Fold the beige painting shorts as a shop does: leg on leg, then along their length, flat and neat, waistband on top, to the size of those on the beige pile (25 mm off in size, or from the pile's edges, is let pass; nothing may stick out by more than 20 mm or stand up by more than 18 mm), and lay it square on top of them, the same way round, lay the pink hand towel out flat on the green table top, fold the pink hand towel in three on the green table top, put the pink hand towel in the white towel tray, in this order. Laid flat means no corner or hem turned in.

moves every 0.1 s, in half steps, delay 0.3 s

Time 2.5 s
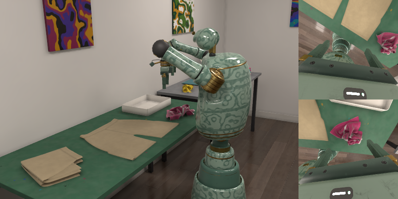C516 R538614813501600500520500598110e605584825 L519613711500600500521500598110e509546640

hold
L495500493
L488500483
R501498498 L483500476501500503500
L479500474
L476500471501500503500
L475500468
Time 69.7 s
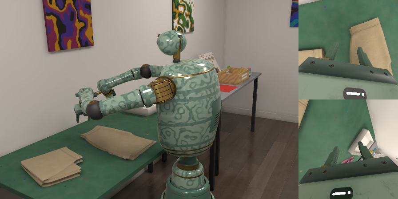C516 R430652759516574566463443573060e490593736 L392654684477585548590500544058e427610589

B502501490
hold
hold
hold
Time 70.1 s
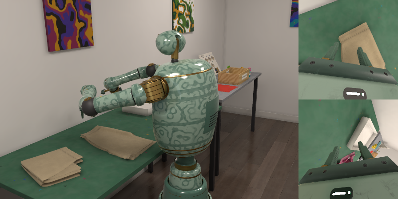C516 R442652770523574564471443577060e499593741 L395654700482585550594500534058e420610601

hold
hold
hold
R497500496496500503500
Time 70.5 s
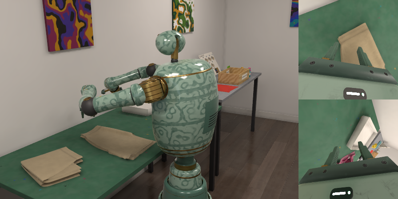C516 R442652771524574564471443577060e499593741 L395654701482585550594500534058e420610602

R495500493495500506500 L500498500
R495500491494498508500 L499498502
R494500490491498509500 L499500502
R493500492491500509500 L499500502
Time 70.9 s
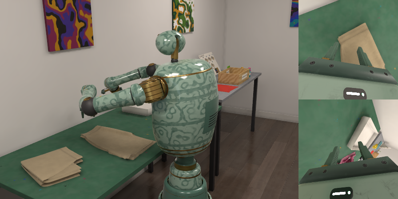C516 R441652770522575562472444578060e499593741 L395654701482585550594500534058e420610602

R492502489491500509497 L497500501
R490502489490498511497 L497500501
R488504488489498513500 L498500504
R487504485489500515500 L498500504
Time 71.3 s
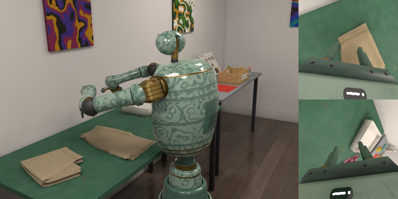C516 R440653768517580558476447581059e500592743 L395655701482585550594500534058e420610602

R486504482487500514500 L496500503
R484504481486498515500 L496502503
R483506481485498517500 L496502505500500500497
R481508480482498518500 L497504505
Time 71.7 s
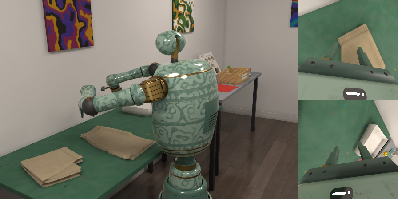C516 R437654765508586551480452585057e502592745 L394655702482585550594500533058e420610603

R478508476482498520497 L497506505
R476510475482498520500 L497506507
R475512473482498520500 L497506507
R474512472481498522500 L497508507
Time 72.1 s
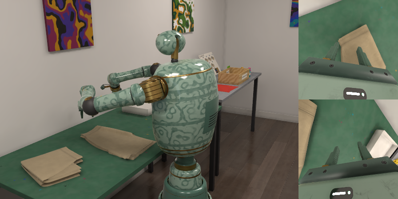C516 R432656761496592540485460590057e505593748 L393656703483585550594500533055e420611605

R474512472480498524500 L497510507500500500497
R474514472481496522500 L497512510
R472514471481496522497 L497512510
R472516471481498522500 L497512507
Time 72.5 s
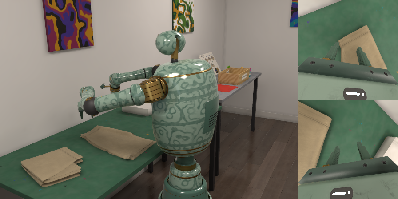C516 R427659755481595526489472595054e508596750 L392658705483585550594500533053e421611607

R472516471481498522500 L496512509
R474516472481498522500 L497512510
R475516474482498520500 L498514508499500502497
R476516475484498519500 L498514508
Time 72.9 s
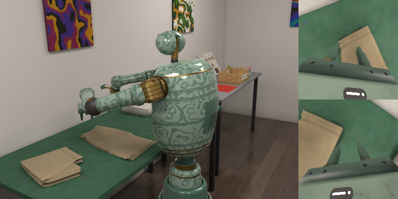C516 R420662748465593511491485598051e510602751 L391661707483585550594499534052e422613610

R476514475485498517500 L497514507
R478516476489498513500e497514492 L497516507
R481520480495500506497 L499518506
R484524483496500503497 L499524506
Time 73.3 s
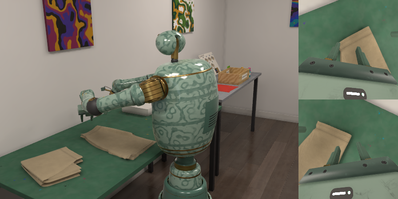C516 R414666743451587499491496600051e512608751 L390664709482585550594500533049e424614613

R485530484499500502500 L499528506
R485530484 L499530506
R486528487 L499530506
R489528486 L499528506
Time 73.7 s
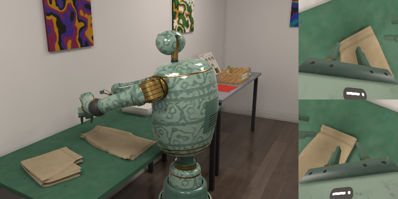C516 R410672738447585494490501600048e510611748 L390670711482585550594500534049e425616616

R488528488 L500526504
R489526490 L500524504
R490522489 L500522504
R495512493 L501512503
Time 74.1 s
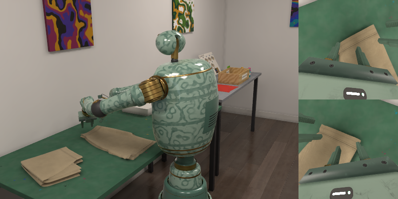C516 R407678735447585495491500600048e507615743 L389676712482585550594500534049e428618619

L502502501
hold
hold
R500504500 L501504498
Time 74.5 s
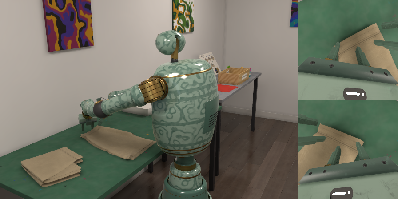C516 R405683734447585495491500600048e504617739 L389680713482585550594500534049e430620621

R500510500 L500512500
R500518496 L502518501
R500522496 L502522501
R499524497 L503524499500502500500
R498522499 L503524499
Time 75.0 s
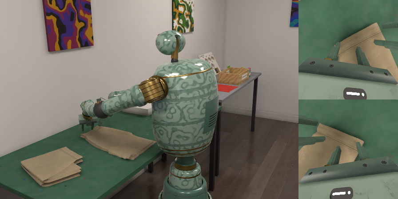C516 R405684734447585495491500600048e504618738 L389682713482585550594500534049e430621622

R498518495 L500518500
R500514496 L500512500
R500508500 L502506501
hold
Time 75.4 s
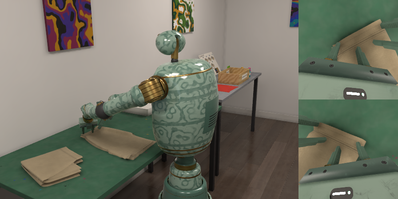C516 R404689733447585495491500600048e502620735 L389687713483585550594500533049e433623624

L502500501500500500497
L501500498500500500509
L501498498
hold
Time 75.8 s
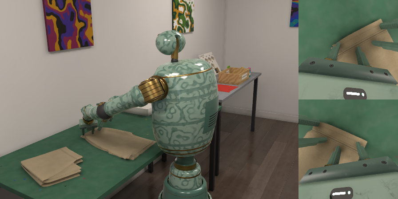C516 R404691733447585495491500600048e502621734 L389689714482585550594500533049e434623625

hold
hold
hold
hold
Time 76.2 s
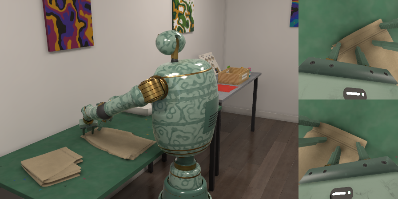C516 R404691733447585495491500600048e502621734 L389689714483585550594500533046e434623625

R501500498 L500500500
R501504498 L500504500
R501506498 L502506501
R500506500 L503506499
R500506500 L501506498
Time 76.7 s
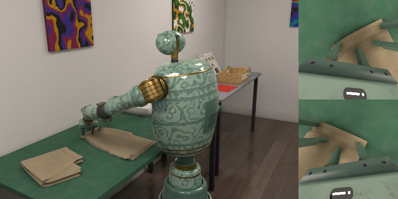C516 R404691733447585495491500600048e502621734 L389689714482585550594500533048e434623625

R502508501 L501508498
R502508501 L500508500
hold
hold
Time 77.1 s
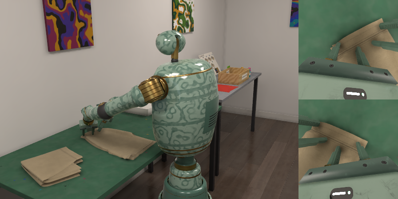C516 R404693733447585495491500600048e501622732 L389691714482585550594500533048e434624626

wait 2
R500506500499500497490 L501506498500500500490
R500508500499500497490 L501506498500500500490
R503508499500500500490
R503506499
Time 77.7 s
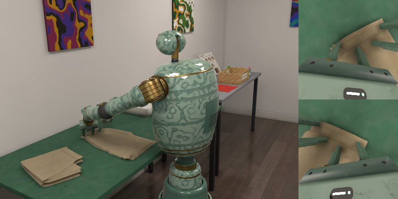C516 R404693733447584495491500600048e501622732 L389691714482585550594500533048e435624626

R501508498498500499493 L500508500499500497492
hold
hold
L501506498
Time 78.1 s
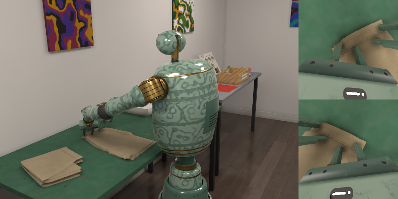C516 R404693733447584495491499600038e501622732 L390691714482584550594500533039e434624626

R503508499499500497491 L501506498500500500492
hold
R503508499498500499490 L498506499498500499490
R503508499498500499490 L498508499498500499490
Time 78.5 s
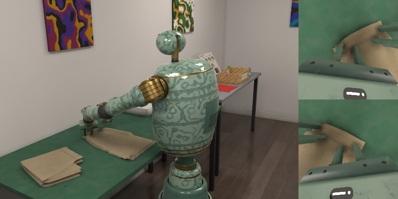C516 R404693733447584495491500600032e501622732 L390691714483585551594500533031e435624626

R502508501501500498493 L500508500500500500492
R502508501501500498493 L499506497500500500492
L497506496497500501500
R503508504 L497508496
